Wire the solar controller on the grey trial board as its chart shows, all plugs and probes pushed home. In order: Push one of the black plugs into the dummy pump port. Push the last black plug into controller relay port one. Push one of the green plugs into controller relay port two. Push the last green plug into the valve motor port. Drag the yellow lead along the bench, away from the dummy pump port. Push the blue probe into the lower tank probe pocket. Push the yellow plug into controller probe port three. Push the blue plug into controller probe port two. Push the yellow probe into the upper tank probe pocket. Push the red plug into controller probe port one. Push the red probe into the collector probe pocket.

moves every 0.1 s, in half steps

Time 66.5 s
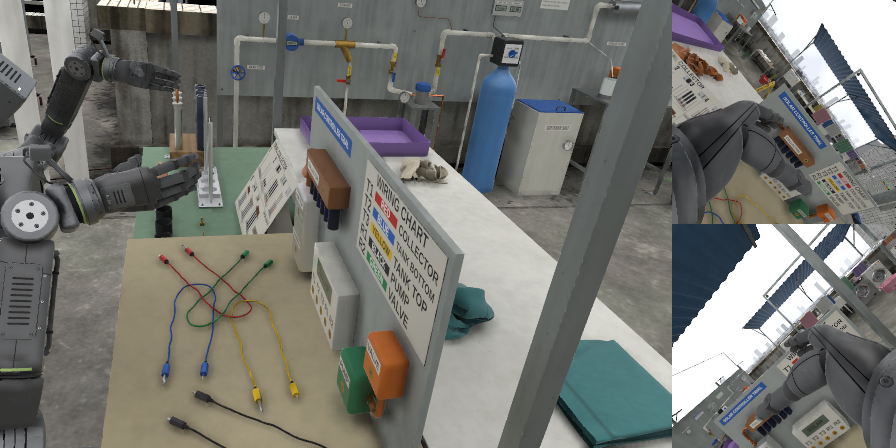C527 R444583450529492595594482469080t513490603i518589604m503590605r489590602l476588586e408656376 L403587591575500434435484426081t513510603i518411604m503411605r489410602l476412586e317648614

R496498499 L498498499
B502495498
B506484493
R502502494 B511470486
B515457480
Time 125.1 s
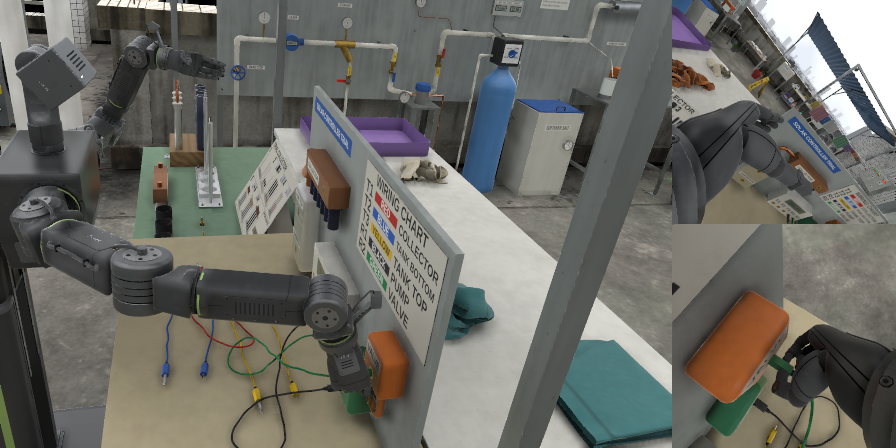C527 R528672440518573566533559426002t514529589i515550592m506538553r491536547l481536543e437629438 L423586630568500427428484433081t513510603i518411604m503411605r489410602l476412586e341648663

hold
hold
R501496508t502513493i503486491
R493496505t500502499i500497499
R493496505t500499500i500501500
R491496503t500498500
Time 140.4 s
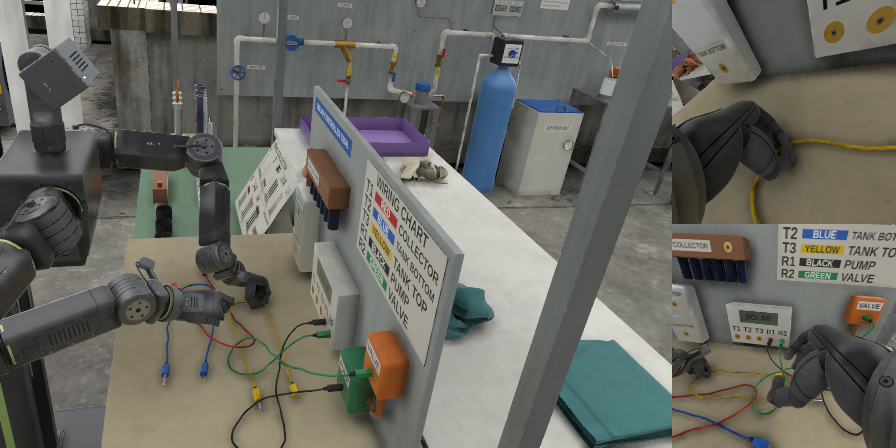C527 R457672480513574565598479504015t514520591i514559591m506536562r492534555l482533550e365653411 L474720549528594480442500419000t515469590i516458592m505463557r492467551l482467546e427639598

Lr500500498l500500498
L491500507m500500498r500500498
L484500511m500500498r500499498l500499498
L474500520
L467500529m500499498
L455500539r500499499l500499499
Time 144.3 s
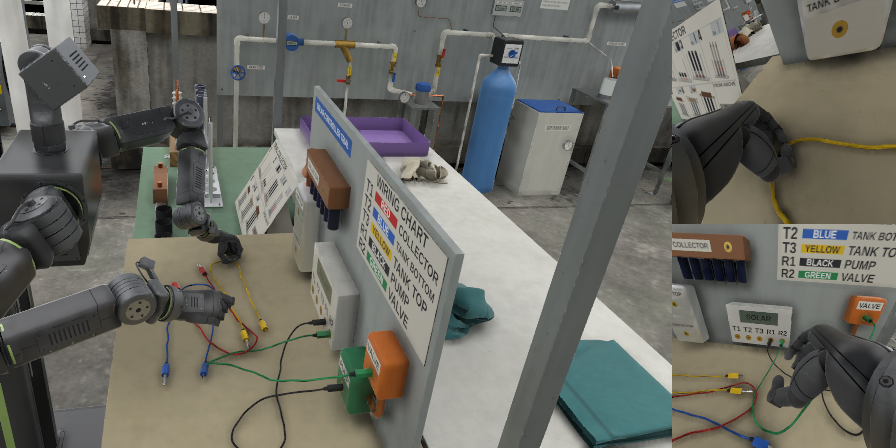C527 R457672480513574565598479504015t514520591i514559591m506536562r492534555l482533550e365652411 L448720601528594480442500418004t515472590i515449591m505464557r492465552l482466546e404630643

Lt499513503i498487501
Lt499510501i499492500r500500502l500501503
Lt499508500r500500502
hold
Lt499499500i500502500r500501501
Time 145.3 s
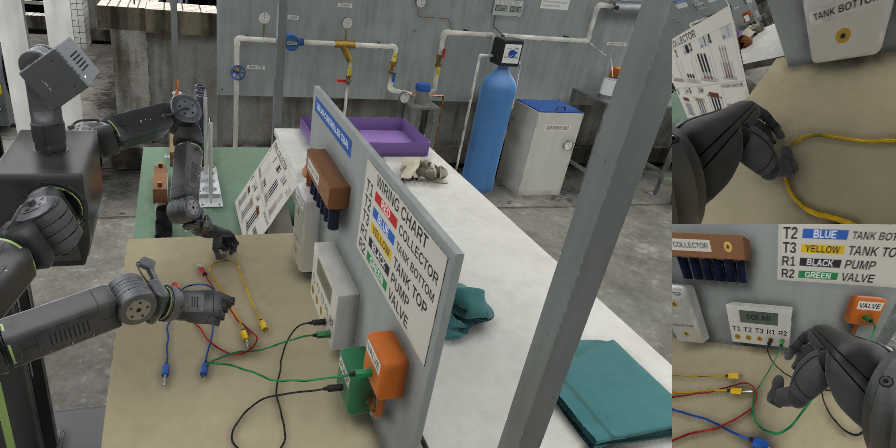C527 R457672480513574565598480504015t514520591i514559591m506536562r492534555l482533550e365652411 L442715601528594480442500418008t514475589i515446590m505464561r492466554l482467549e402627645

L410452444504518503500e506478491
L446468402505536505500r500500501l500500501e552480444
L492488365507550507500i500499500e587486407
L524500346507556507500e596488386
L532502335503556507500
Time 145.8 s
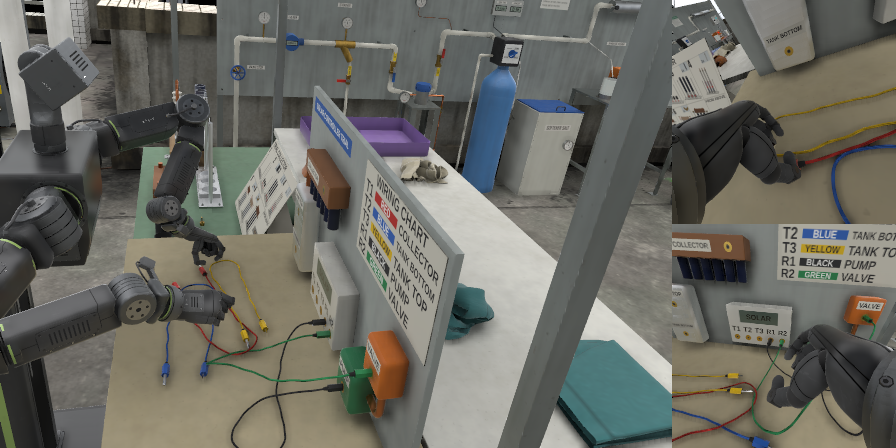C527 R457672480513575565598480504015t514520591i514559591m506536562r492534555l482533550e365652411 L436711578519596478422501437015t514480590i514441592m505464562r492466555l482467550e411623634

L527502330499554506500
L517500328495552505500
L509498327493548505500
L499498327491546505500e542514385
L491498328487542504500e535514390
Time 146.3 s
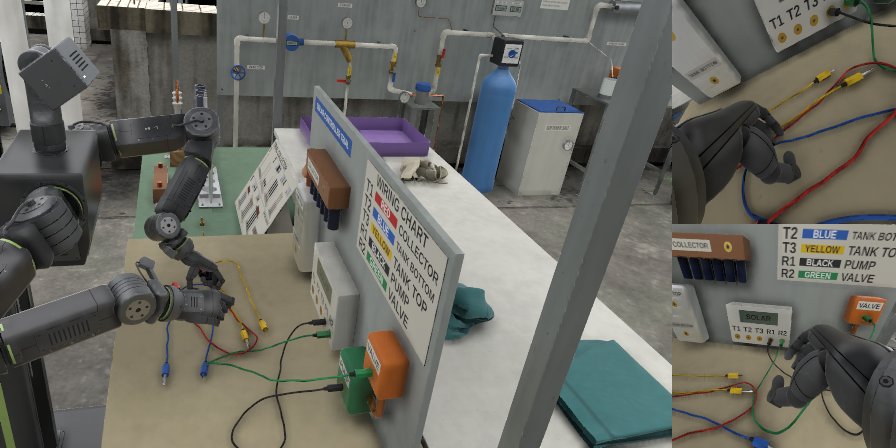C527 R457672480513575565598480504015t514520591i514559591m506536562r492534555l482533550e365652411 L438711543506596471406496467015t514480590i514441592m505464562r492466555l482467550e424625611

L480500328485540504500e528542407
L472500329483538505500e520584428
L466500330481538505500e511624447
L463498336479534505500e500644451
L463498356481530505500e490638452
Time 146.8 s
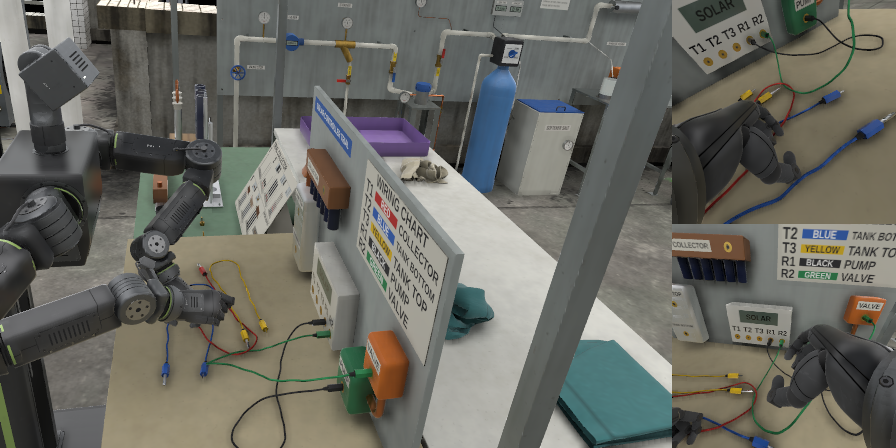C527 R457672480513575565598479504015t514520591i514559591m506536562r492534555l482533550e365653411 L432711508494592461401490494015t514480590i514441592m505464562r492466555l482467550e428641595

L467498381483524503500e483620457
L476498413488516502500e481594466
L484498438489512502500e480576476
L490500464e484552485
hold
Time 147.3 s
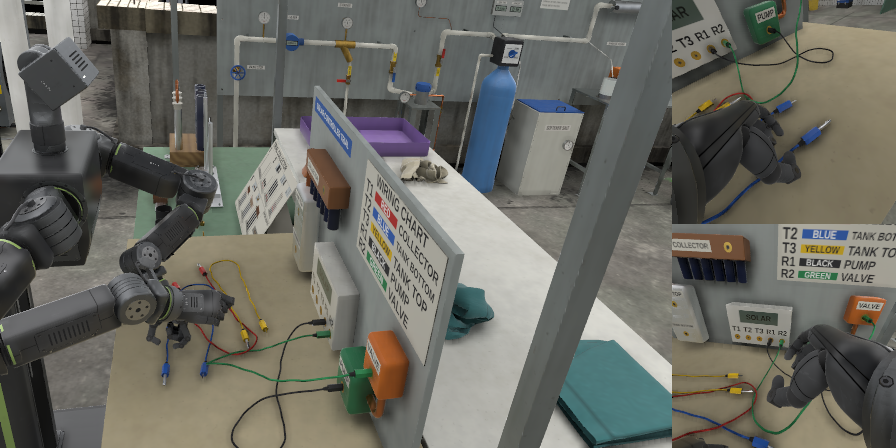C527 R457672480513574565598479504015t514520591i514559591m506536562r492534555l482533550e365652411 L428711493487589456401488505015t514480590i514441592m505464562r492466555l482467550e424660588

L497500495
hold
hold
L500506490e493520491
L504514476e485538479
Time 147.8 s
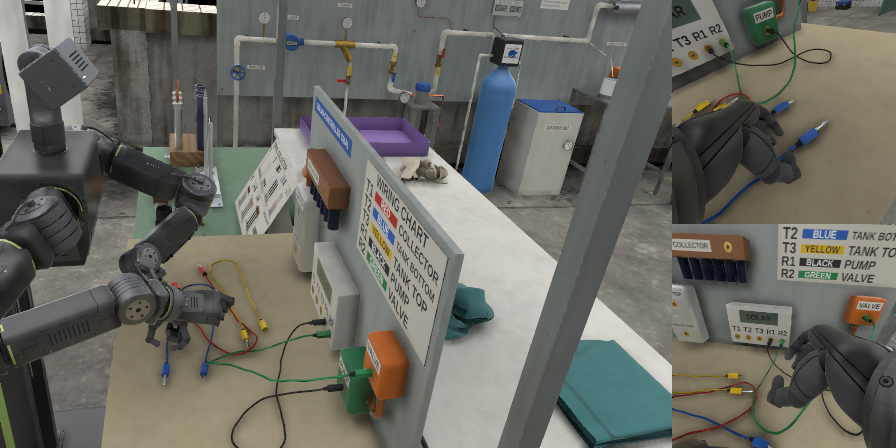C527 R457672480513574565598479504015t514520591i514559591m506536562r492534555l482533550e365652411 L428712491487588455401488505015t514480590i514441592m505464562r492466555l482467550e424662587

L507524461498500498500e476556463
L508532453e471560459
L504536462e471556467
L502534476e475546480
L500526490e479538490
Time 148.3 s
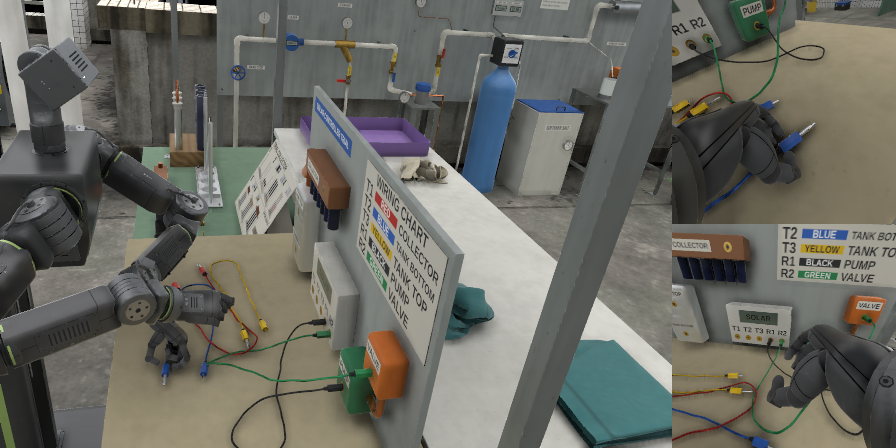C527 R457672480513574565598480504015t514520591i514559591m506536562r492534555l482533550e365652411 L429718484488588455401489505015t514480590i514441592m505464562r492466555l482467550e419673581

L498518498e482530497
Le488520498
hold
hold
hold
Lt500498500i500502501
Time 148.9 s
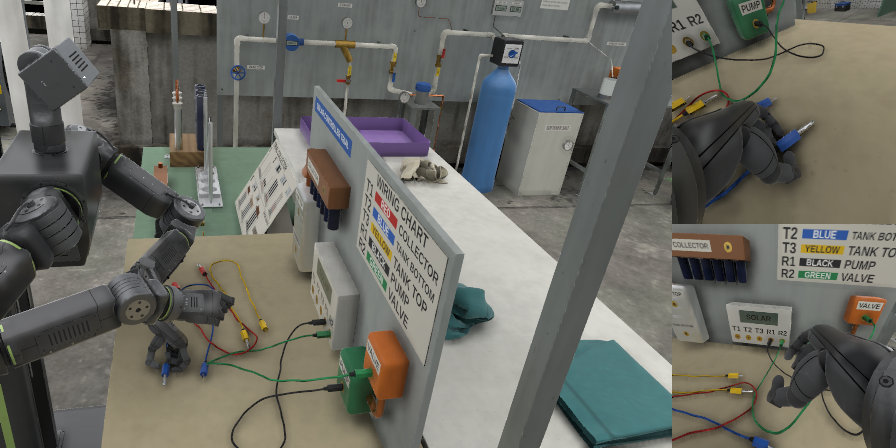C527 R456672480513574565598479504015t514520591i514559591m506536562r492534555l482533550e365653411 L430720484488588455401489505015t514480590i514442591m505464562r492466555l482467550e417677581

Lt500495500i500504501
hold
Li500504500
Lt500498500i500504500
Li500504500
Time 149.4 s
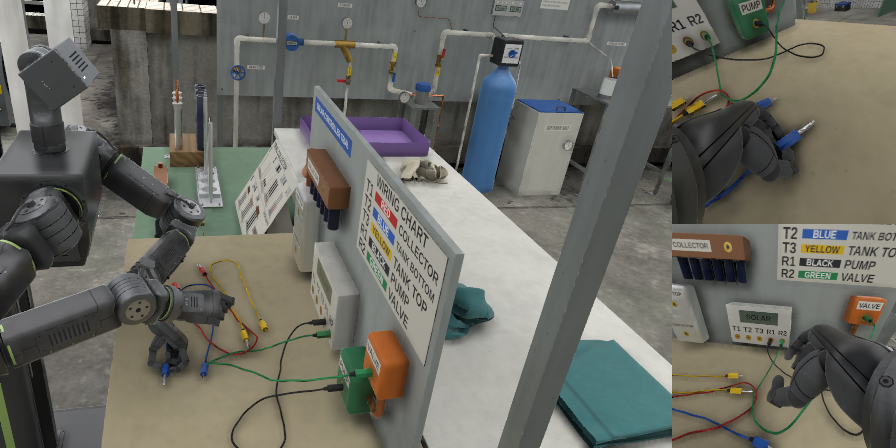C527 R457672480513574565598479504015t514520591i514559591m506536562r492534555l482533550e365653411 L430720484488588455401489505007t514475590i515447591m505464562r492466555l482467550e416677581

Lt500498500i500504501
Lt500500499i500501500
Lt501493497i501507497m500499498r500500498l500500498
Lt502486493i503512493m500500497l501500498
L498498502t502484492i503513492r500500497
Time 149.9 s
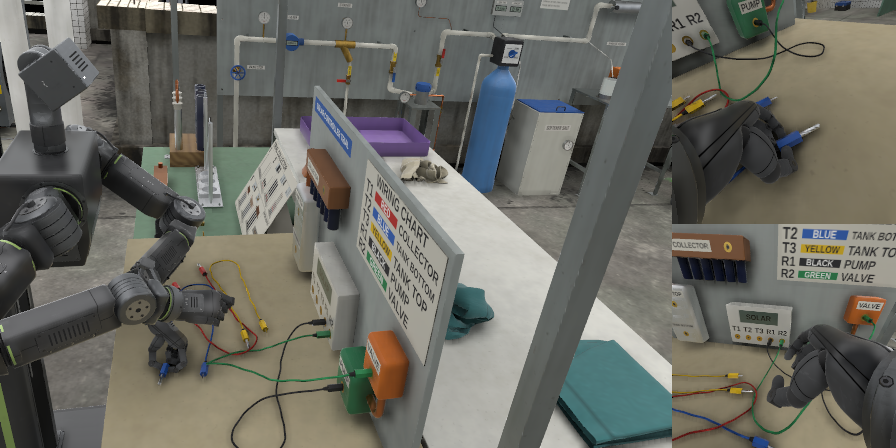C527 R457672480513574565598479504015t514520591i514559591m506536562r492534555l482533550e365653411 L429720484488588455401489505003t514473589i518451590m505464560r492466554l482467548e416677581

L498486502t502489495i501510495m500500497l501499498e498502500
L499474504t502494498i498506498r500500498e498504502
L503460517497494504500m500500497r500500498l500500498
L510452536493486507500r500500498l500500498
L523456571484472513500m500500497r500500498
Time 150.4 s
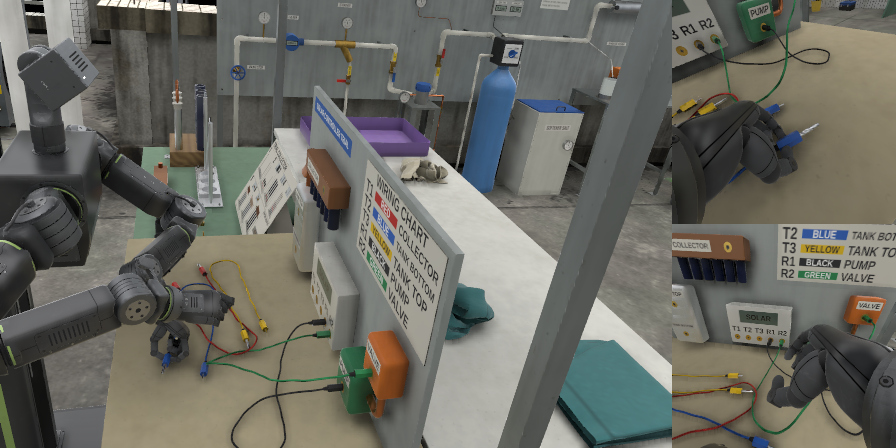C527 R456672480513574566598479504015t514520591i514559591m506536562r492534555l482533550e365653411 L431714487488587452401487501003t514473590i515451591m505464556r492466551l482466546e417677583

L535470603477458518500t501492497r500500498l500500498e501492604
L541480627472450524500t502491496i502508496r500500498e503472626
L544484635469446525500t502489495i502510495m500499498r500499498l500499498e504448634
L544484637467444527500t502487494i502511494e493444635
L546486638467444527500t502486492i502513492e482444631
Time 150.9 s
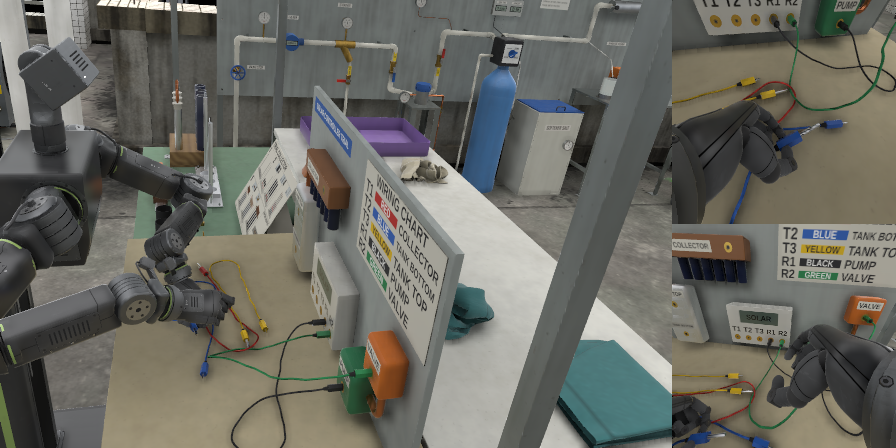C527 R457672480513574565598479504015t514520591i514559591m506536562r492534555l482533550e365652411 L440709512495573432410468472003t514472590i515451591m505463553r492465548l482466543e417672607

L544486637469444527500t503484491i503514491r500499499e465460626
L544484635469444527500e449476619
L544484635469444525500t503483491i503515491l500499500
L544486635469444525500r499499499
L544486635469444525500
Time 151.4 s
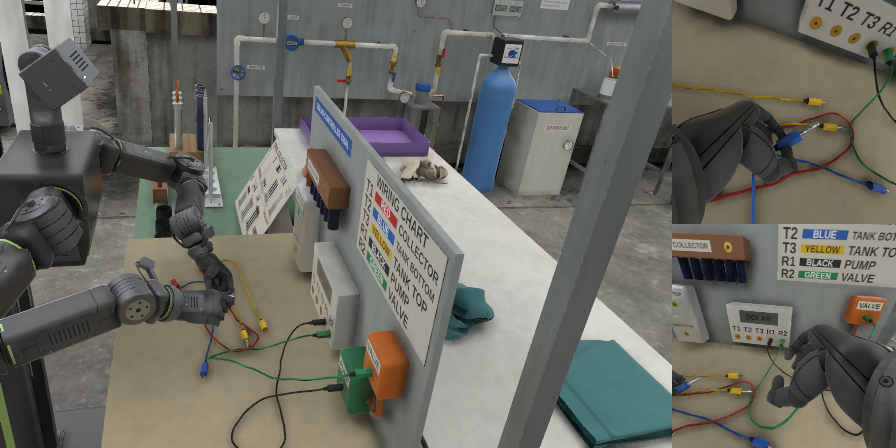C527 R457672480513574566598479504015t514520591i514559591m506536562r492534555l482533550e365652411 L450706539513557419434444450003t515472590i516451591m506462553r492464547l482465543e406666632

L542486633467446525500e419498582
L542486633467446525500
L542486633467446525500
L542486633469444525500
L542486633469444527500
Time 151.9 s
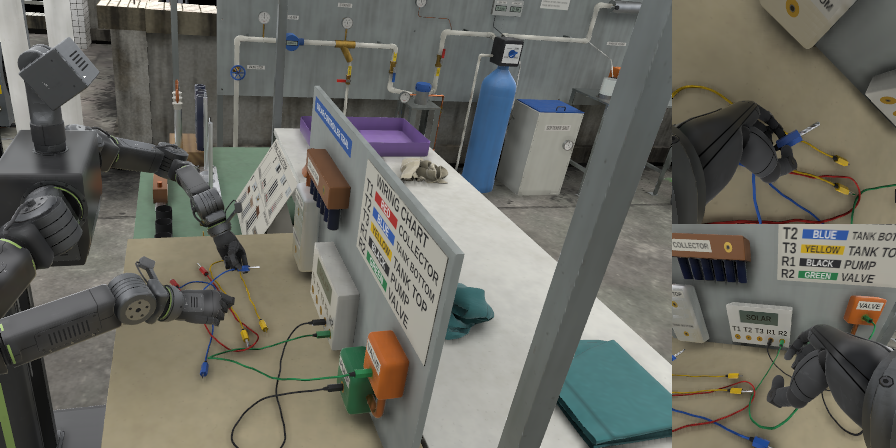C527 R456672480513574565598479504015t514520591i514559591m506536562r492534555l482533550e364652411 L460703566536542417467422446003t515472590i516451591m505462553r491464547l482464543e391665647

L542484633469444527500
L543484629469446525500
L548492612474454520500
L550502590479464515500
L549512559
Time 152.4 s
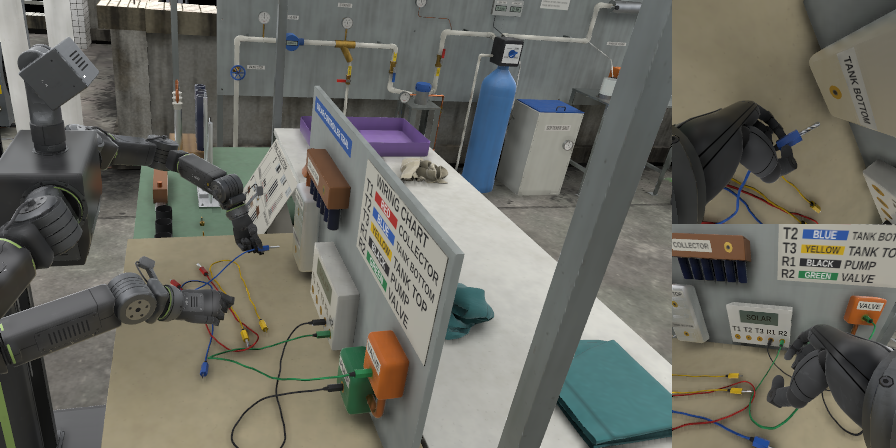C527 R456672480513575565598479504015t514520591i514559591m506536562r492534555l482533550e365652411 L470701589556534425497410456003t515472590i516451591m505462553r491464547l482464543e383661653

L543518534495488505500
L533518518
L523512508500498500500t503486493i503514492
L511508504t502491496i501510495
Lt502493498i502507497
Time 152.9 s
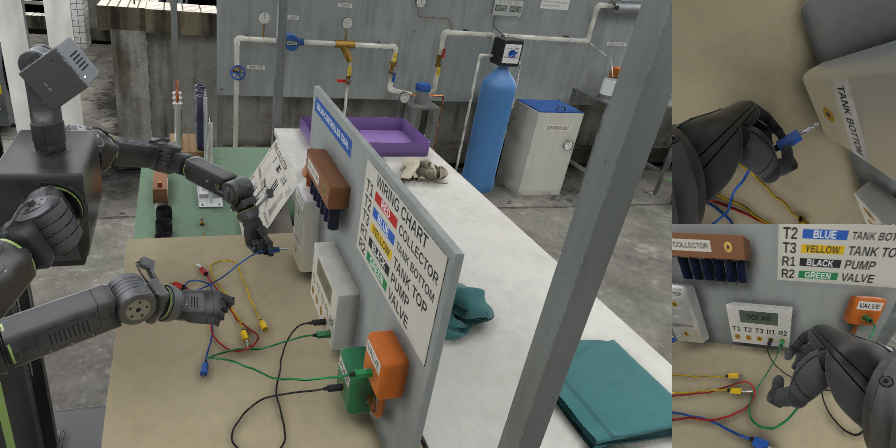C527 R457672480513575565598479504015t514520591i514559591m506536562r492534555l482533550e364652411 L476704592558534426499409458003t515472590i515451591m505462553r491464547l482464543e385662651

hold
Lt501492497
hold
hold
L498498500
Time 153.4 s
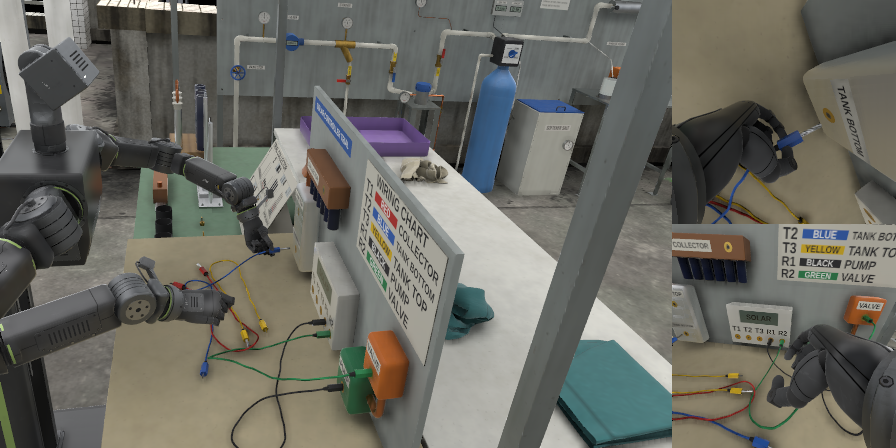C527 R457672480513575565598479504015t514520591i514559591m506536562r492534555l482533550e364652411 L476704592558534426499409458003t514472591i517451591m505462553r491464547l482464543e385662651

hold
L498496500
hold
hold
L498498500
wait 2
L504498503497500508500t503492496i500508496
L507498505495500515500
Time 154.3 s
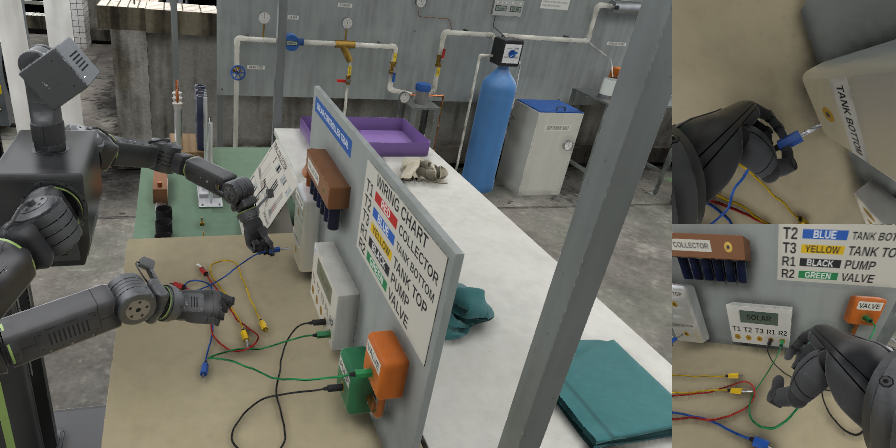C527 R456672480513575565598479504015t514520591i514559591m506536562r492534555l482533550e364652411 L476704592558535426500409458003t515472591i517451591m505462553r491464547l482464543e386662651

L511498506495500517500
L511500506495500517500
L511500506
L511498506
L513498506e515492494
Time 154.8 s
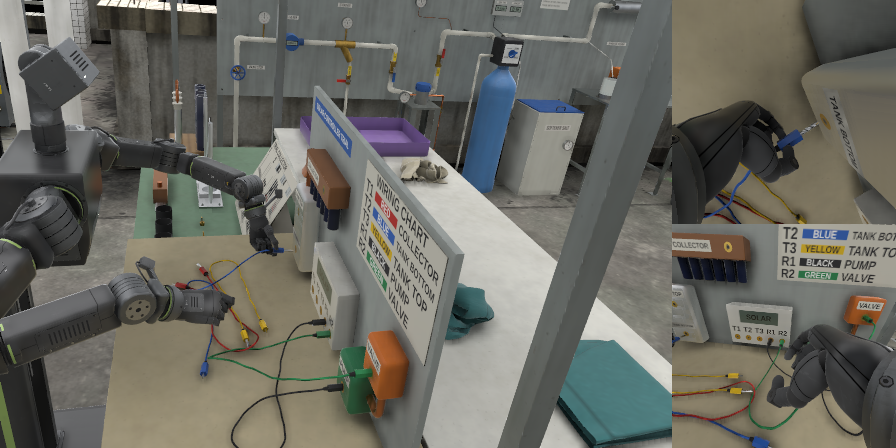C527 R457672480513575565598479504015t514520591i514559591m506536562r492534555l482533550e364652411 L479704593554538425509409461004t516473590i516451591m505462553r491464547l482464543e390662649

L513498504
L511498504
hold
Lt502490496i501509496
Lt502488494i502511494
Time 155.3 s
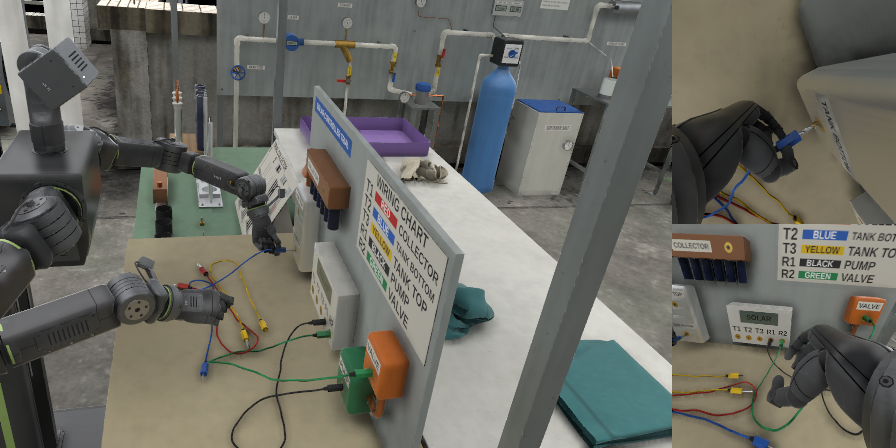C527 R456672480513574565598479504015t514520591i514559591m506536562r492534555l482533550e365653411 L481704594554538425510409461003t515472590i515451591m505462553r491464547l482464543e391661648

L502500500500500500500t502487493i502512493
Lt503485492i502514492
Lt503484492i500516490
L494498499i500516489
L484498497t503489495i500512493
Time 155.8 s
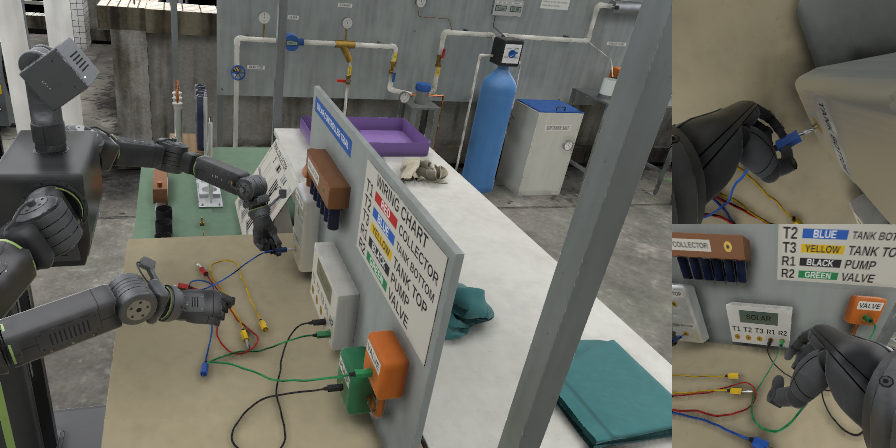C527 R457672480513575565598480504015t514520591i514559591m506536562r492534555l482533550e365653411 L481704594554538425510409461003t514472590i516451591m505462553r491464547l482464543e391661648

L476498496t503493497i500507496
L472498495i499508495
L478500496i497508495
Li501508496
hold
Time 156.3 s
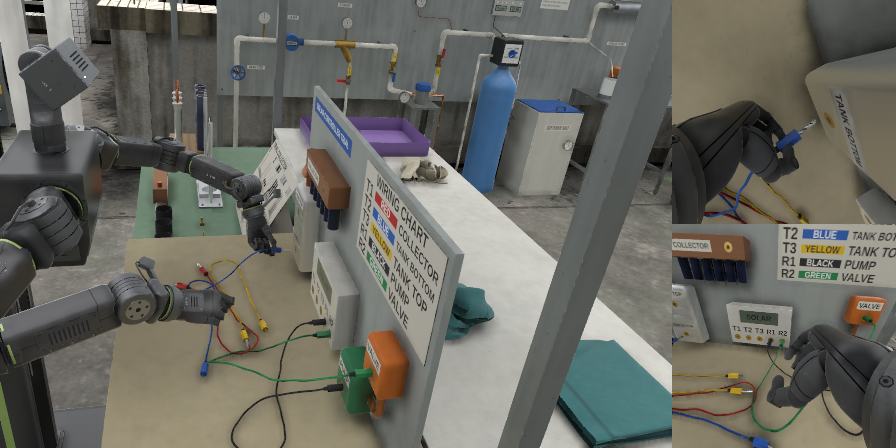C527 R456672480513574565598479504015t514520591i514559591m506536562r492534555l482533550e365653411 L477704593554538425510409460004t516473590i515451591m505462553r491464547l482464543e389660650

L496498499
hold
hold
L502498502501506494500
L506500503502512488500
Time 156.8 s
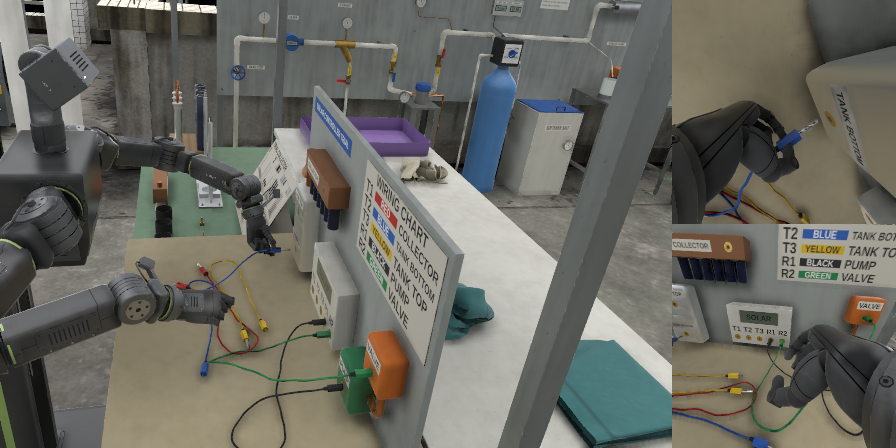C527 R456672480513575565598479504015t514520591i514559591m506536562r492534555l482533550e364653411 L477704593554538425509409460004t516473590i516451592m506462553r491464547l482464543e389660650

L508500503503514484500
L508500503505514485500
L507498505504510489500
L509498506
L513498504
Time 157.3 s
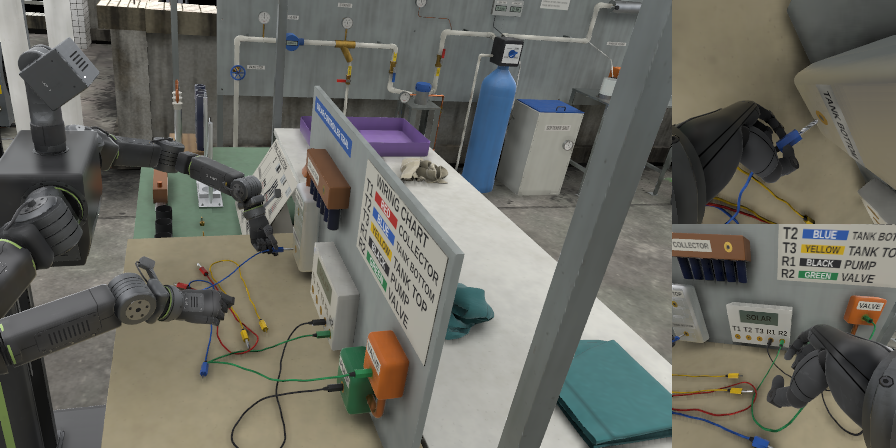C527 R456672480513575565598479504015t514520591i514559591m506536562r492534555l482533550e364653411 L479704593550535421498409458004t516473590i516451592m506462553r491464547l482464543e388661650

L515498505
hold
L506500503
hold
hold
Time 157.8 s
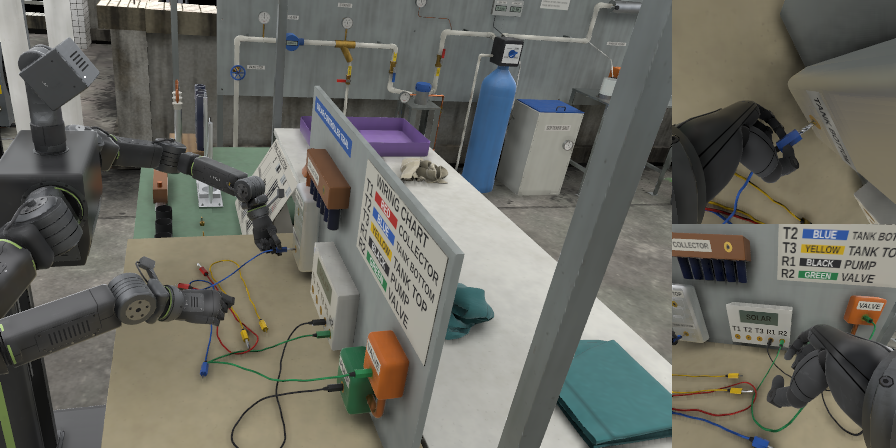C527 R457672480513575565598479504015t514520591i514559591m506536562r492534555l482533550e364653411 L481704594550535421497409458004t516473590i516451592m505462553r491464547l482464543e390661649

hold
L506498503t501491497i501509494
L513498504t501490496i501511493
L517498505t501489496
L517498505
